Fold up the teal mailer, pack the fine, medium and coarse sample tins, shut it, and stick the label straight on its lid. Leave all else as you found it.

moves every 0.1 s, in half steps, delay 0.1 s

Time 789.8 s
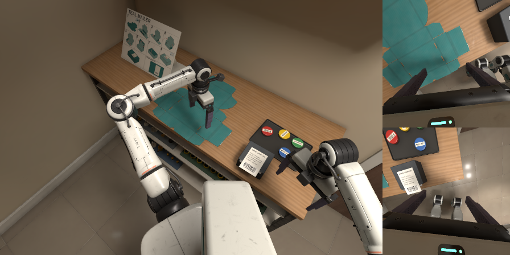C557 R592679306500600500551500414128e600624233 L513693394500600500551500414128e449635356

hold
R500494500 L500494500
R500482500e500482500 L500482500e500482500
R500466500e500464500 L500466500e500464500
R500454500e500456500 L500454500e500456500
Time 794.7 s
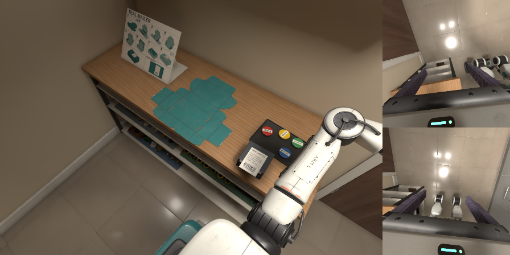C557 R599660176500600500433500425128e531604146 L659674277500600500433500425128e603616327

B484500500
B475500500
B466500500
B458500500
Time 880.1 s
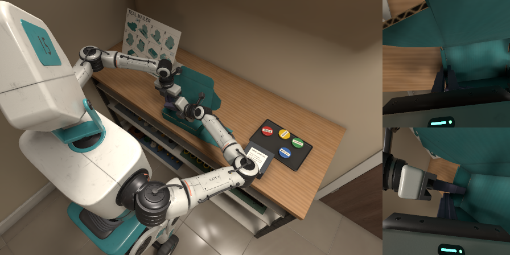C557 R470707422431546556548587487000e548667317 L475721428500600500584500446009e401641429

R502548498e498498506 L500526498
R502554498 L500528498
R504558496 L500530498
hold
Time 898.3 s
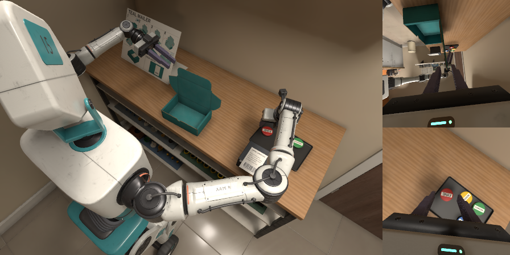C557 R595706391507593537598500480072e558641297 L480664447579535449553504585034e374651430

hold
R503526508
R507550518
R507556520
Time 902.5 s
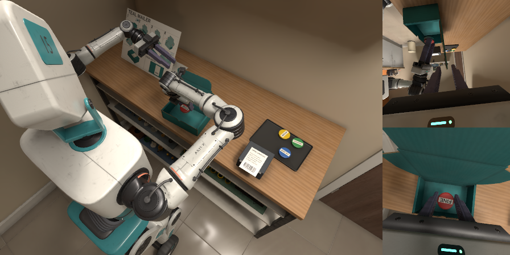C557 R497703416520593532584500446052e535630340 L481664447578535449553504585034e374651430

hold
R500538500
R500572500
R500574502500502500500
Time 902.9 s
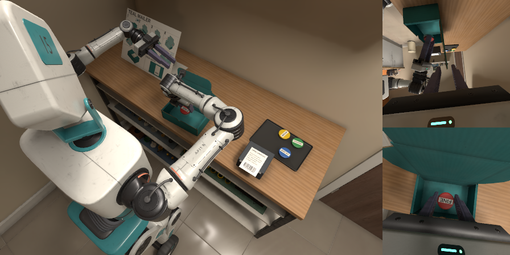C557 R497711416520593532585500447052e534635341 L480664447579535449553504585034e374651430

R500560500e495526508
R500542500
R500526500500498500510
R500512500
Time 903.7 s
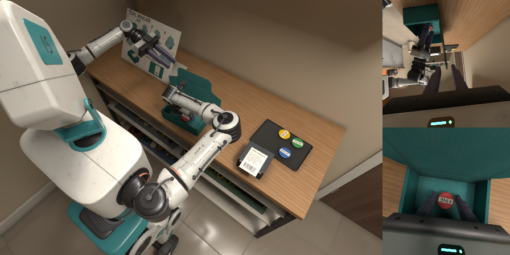C557 R497721416520593532584500446062e534639342 L480664447579535449553504585034e374651430

R500412496
R517402485502498498500e518446473
R538418473504496498510e535452454
R565454459506492498500e555476430
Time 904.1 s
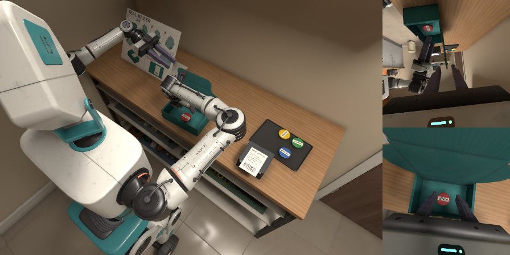C557 R501701413521592534585500448062e538629336 L480664447579535449553504585034e374651430

R585486450508488497500e568498409
R593500446508488497500e567504395
R595502445508488497500
R593502446508490497500
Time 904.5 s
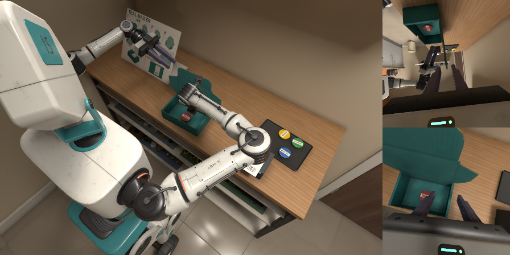C557 R521700401519589542590502456072e553630314 L480664447579535449553504585034e374651430

R595502447510490497500
R597504451510488495500
R599506457508488495500e515518393
R602506467508490495500e506512405
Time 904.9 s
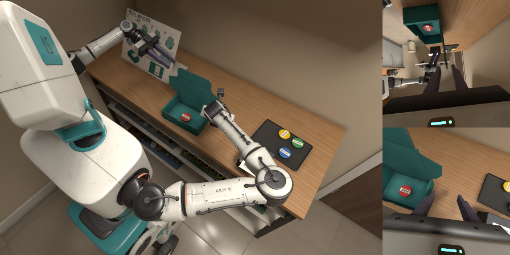C557 R542701391517585550593502464072e559635288 L480664447579535449553504585034e374651430

R605508475510490497500
R607512481510488497500
R607512487510488495500
R608512491508488495500
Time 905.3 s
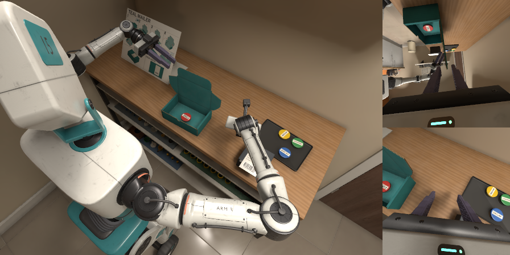C557 R566703386514581557596503473072e559639273 L481664447579535449553504585034e374651430

R608512491508488495500
R608512491510488495500
R607510489510488495500
R607512489510488495500e503514510
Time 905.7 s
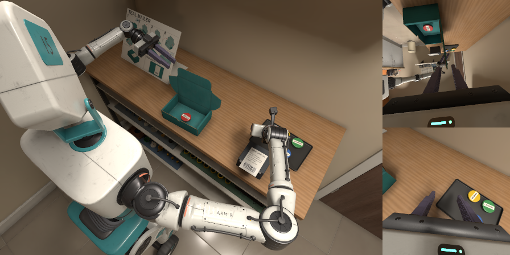C557 R590705384510576564598502482072e558643271 L480664447579535449553504585034e374651430

R606512491510488495500e504518528
R606512491510490495500e505520538
R600512491510490495500
R564506494506494496500
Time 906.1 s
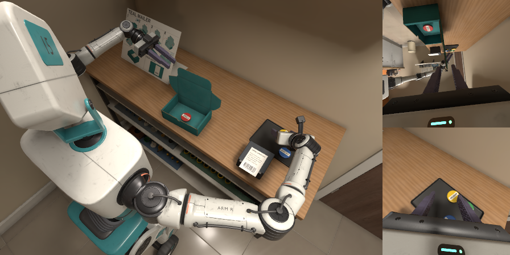C557 R613708382505571570600501491072e559648280 L480664447579535449553504585034e374651430

R522502497
hold
R502498500500500498500
hold
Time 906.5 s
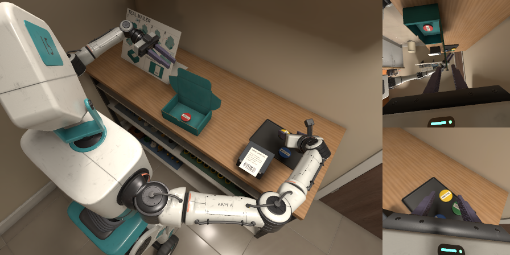C557 R616708381506571571600500492072e559649281 L480664447579535449553504585034e374651430

hold
R501532522
R503562544
R503560544
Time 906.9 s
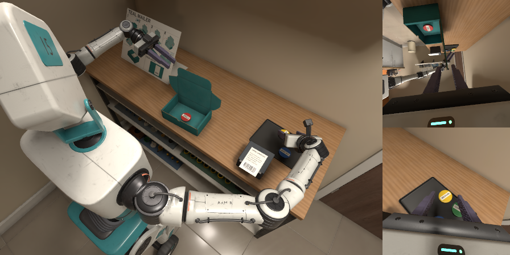C557 R616715386505571571600500492072e559652288 L480664447579535449553504585034e374651430

R502538530
R501518512
hold
hold
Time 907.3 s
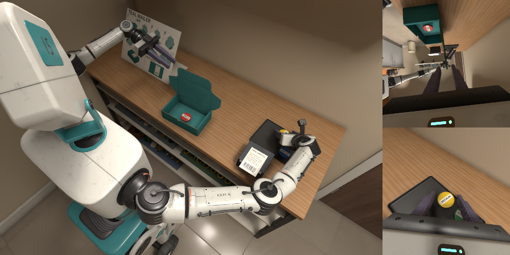C557 R616720390506571571600500492072e558656293 L481664447579535449553504585034e374651430

R500500500500500500468
hold
hold
hold
hold
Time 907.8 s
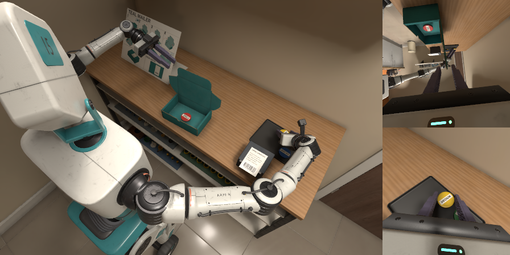C557 R616720390506571571600500492052e558656293 L480664447579535449553504585034e374651430

hold
R500492500
R496454500
R486420501
R458430499500504500500e506448445
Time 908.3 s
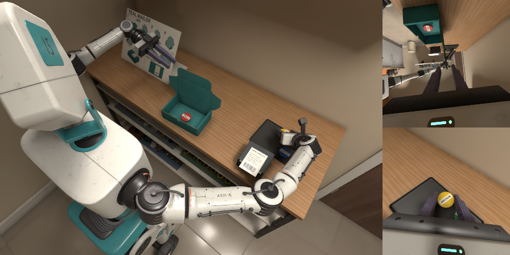C557 R616713390506571571600500492052e559651290 L481664447578535449553504585034e374651430

R430460497500508500500e503454430
R412480496500510500500
R400488499500510502500
R394490499500508502500
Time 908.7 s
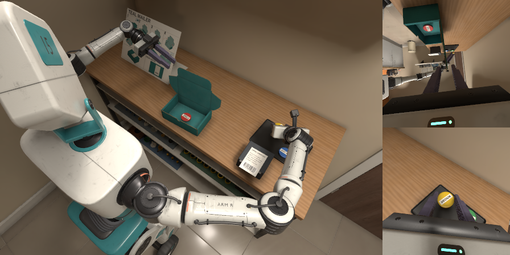C557 R600705390512571570599499485052e559642275 L480664447578535449553504585034e374651430

R394490499500508502500
R396492499500510502500
R396492499500510502500
R396494497500510502500
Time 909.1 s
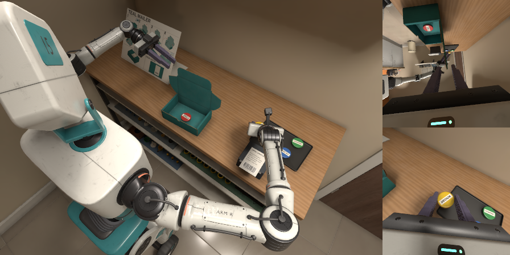C557 R577703389517570569597499478052e558640269 L480664447578535449553504585034e374651430

R396490499500510502500
R398492503500510502500
R398494507500510502500e507492540
R401496519500510500500e508488566
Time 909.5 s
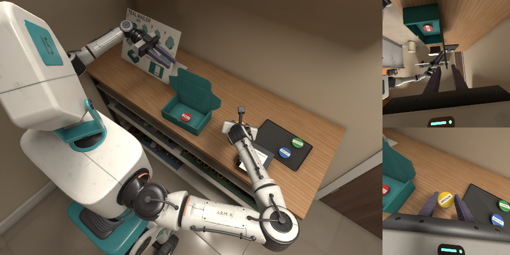C557 R554701389521570568595500470052e559640274 L480664447578535449553504585034e374651430

R404496533500510500500
R409500546498512502500
R414500556500510502500
R418502562500510500500e478496626
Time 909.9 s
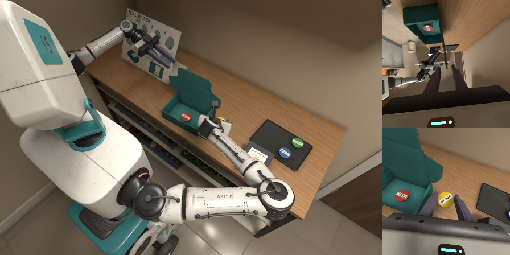C557 R533700397527571565593500462052e558639298 L481664447578535449553504585034e374651430

R420504564500510500500e465496627
R420502566500510500500e454500621
R420502566500510500500e442506616
R420502566502510500500e437506605
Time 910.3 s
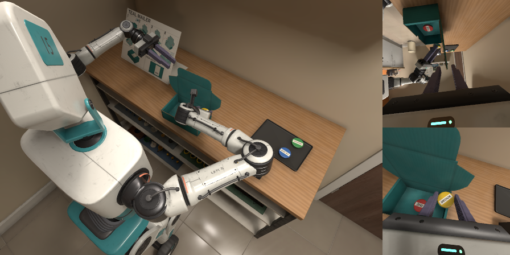C557 R515701412532571563589499455052e548639325 L481664447579535449553504585034e374651430

R418502564502508500500e426510597
R418500564500508502500e418508590
R420504564500510502500e417510578
R445500546
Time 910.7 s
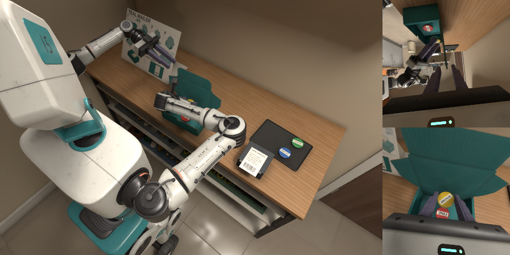C557 R497702426537571560585500448052e530641345 L480664447579535449553504585034e374651430

R477498518
hold
hold
hold
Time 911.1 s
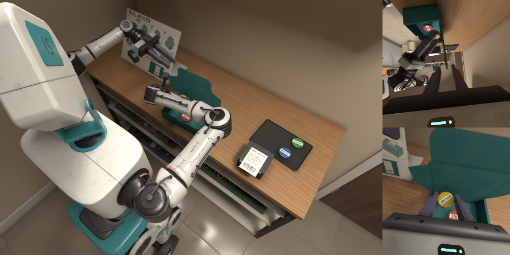C557 R492701430538571560584500446052e527641348 L481664447579535449553504585034e374651430

hold
R500538500
R500572500
R500576500
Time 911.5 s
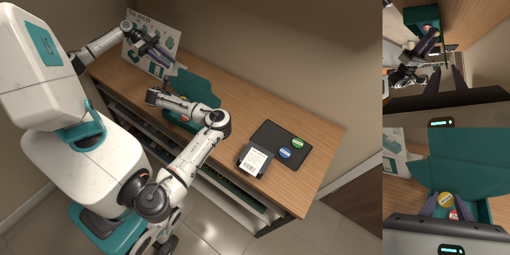C557 R492710430538571560584500446052e527646348 L480664447579535449553504585034e374651430

R500560500e490528505
R500542498
R498526498500500500510
R500514500
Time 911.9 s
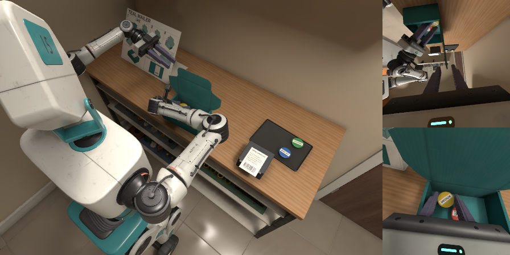C557 R492720430538571560584500446052e526651348 L480664447579535449553504585034e374651430

hold
hold
R500492498
R498452498
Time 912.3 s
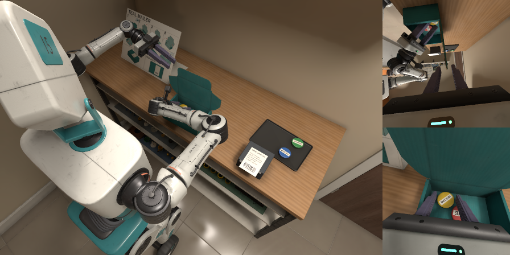C557 R492720430538571560584500446062e526651348 L480664447579535449553504585034e374651430

R500414494e510450497
R517406481e527442482 Le502504500
R538422465498500500510e544454465
R563458452496500502500e560468446
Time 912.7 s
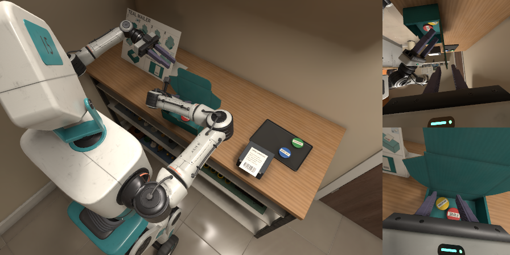C557 R496701426538571560584500447062e532641344 L480664447579535449553504585034e374652430

R578490439
R586500434496500500500
R586502434496502500500
R586502434496502502500e558490406
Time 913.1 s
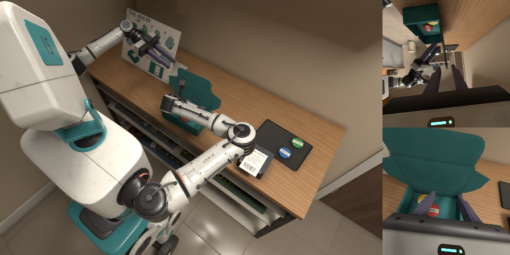C557 R514700412537573558584500447072e547639326 L481664447579535449553504585034e374652430

R586502434496500502500
R584500434496500502500
R586502434
R590502440496502502500e525500392
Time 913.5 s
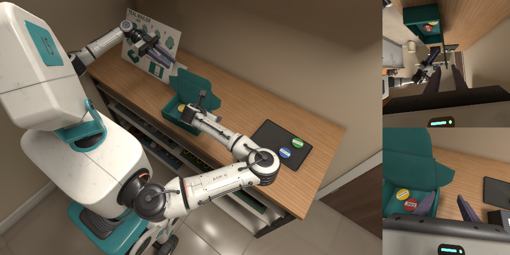C557 R533700397535574557585500447072e557639302 L480664447579535449553504585034e374652430

R593504446e515498397
R597506457496500500500e508500405
R602508465496500500500e501502420
R604508473496500502500 L500500500
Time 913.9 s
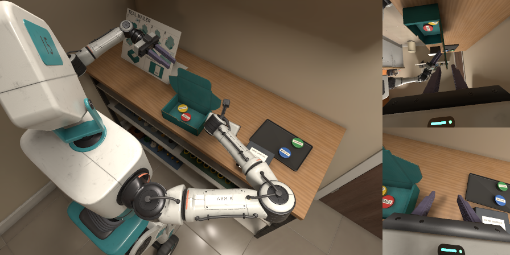C557 R554701387534576554585500447072e559639281 L480664447579535449553504585034e374652430

R605508479496500502500
R605510481
R605508481496502500500
R605508479
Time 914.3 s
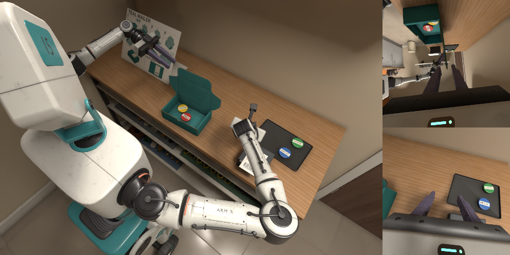C557 R578703382533579552584500446072e558641272 L480664447579535449553504585034e374652430

R605508479498500502500e497498490
R607510481496500502500e500496502 Le498492500
R607506481e503500514
R603510481496500500500
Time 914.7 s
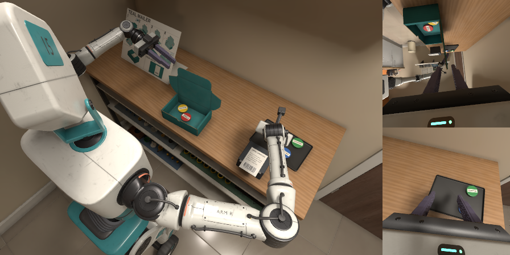C557 R602705378532580551584500446072e559640272 L480664447579535449553504585034e373651430

R605510481
R607510481498500500500
R599508479496500500500
R559504488
